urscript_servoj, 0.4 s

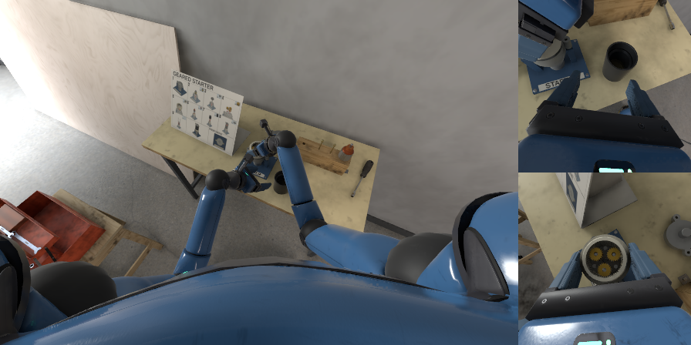R joints -12 16 97 17 -76 154, 624 -37 121, 50 40 -77, 63 -78 0, 79. L joints -21 -3 119 28 -76 145, 463 -40 132, 38 -63 -67, -86 -52 0, 80. Torso joints 700. Base. Camera 97 -5 790, 51 -4 -86, -7 -100 0
servoj([-0.2035, 0.2744, 1.6891, 0.3040, -1.3322, 2.6938]) # right
rq_move(41) # right
servoj([-0.3670, -0.0568, 2.0691, 0.4851, -1.3276, 2.5329]) # left
rq_move(37) # left
set_torso([0.700])
set_base([0.000, 0.000, 0.0000])

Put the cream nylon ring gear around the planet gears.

servoj([-0.2040, 0.2724, 1.6891, 0.3035, -1.3294, 2.6932]) # right
rq_move(0) # right
servoj([-0.3671, -0.0568, 2.0703, 0.4849, -1.3286, 2.5335]) # left
set_base([0.000, 0.000, -0.0002])
